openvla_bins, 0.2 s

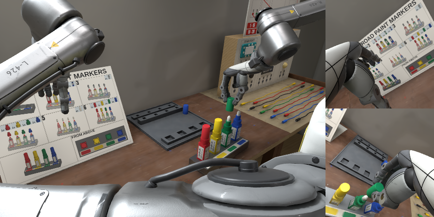R 225 -30 802, -5 88 46, -54 -41 73, 15, tips 16 34 134, 26 65 136, 6 66 135, -11 47 60. L -257 -24 609, -3 90 44, 61 36 -70, 104, tips 9 10 133, 25 -112 135, 7 -113 135, -11 -113 131. Base. Camera 530, 3 -90 -44

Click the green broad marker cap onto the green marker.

129 133 129 128 128 128 1 128 128 128 128 128 128 128 128 128 128 128 128 128 128 128 128 128 128 255 128 128 128 128 128 128 128 128 128 128 128 128 128 128 128
